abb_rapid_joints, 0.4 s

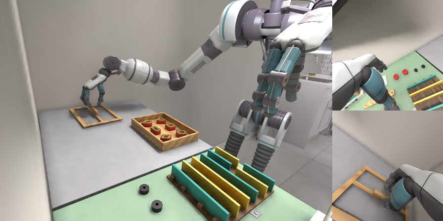R joints 24 39 12 87 43 -71 -12, 669 -601 73, 0 0 -100, 100 1 0, 30, tips 22 33 153, 34 83 154, 9 83 155. L joints 58 61 -35 128 52 -90 50, 598 280 333, 0 0 -100, -100 0 0, 119, tips 22 14 152, 30 -130 154, 6 -130 154. Torso joints 547. Base. Camera 991 404 416, -61 -72 -34, -78 63 7
T_ROB_R: MoveAbsJ [24.2,39.1,11.7,87.5,43.4,-70.9,-11.8], vmax, fine, tool0;
T_ROB_R: g_MoveTo 30.1;
T_ROB_R: Set_thumb [21.6,32.7,153.0];
T_ROB_R: Set_index [33.6,83.3,154.4];
T_ROB_R: Set_middle [9.2,83.3,154.8];
T_ROB_L: MoveAbsJ [57.8,60.7,-35.5,128.1,52.4,-90.2,49.6], vmax, fine, tool0;
T_ROB_L: g_MoveTo 119.0;
T_ROB_L: Set_thumb [21.5,13.7,151.9];
T_ROB_L: Set_index [29.9,-129.6,153.6];
T_ROB_L: Set_middle [5.8,-130.1,154.5];
Set_torso [546.9];
Set_base [0.0,0.0,0.0];

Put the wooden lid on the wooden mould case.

T_ROB_R: MoveAbsJ [24.1,38.2,11.6,86.8,41.9,-70.4,-11.9], vmax, fine, tool0;
T_ROB_R: g_MoveTo 28.8;
T_ROB_R: Set_thumb [21.6,33.8,153.0];
T_ROB_R: Set_index [33.6,83.2,154.7];
T_ROB_R: Set_middle [9.2,81.3,154.8];
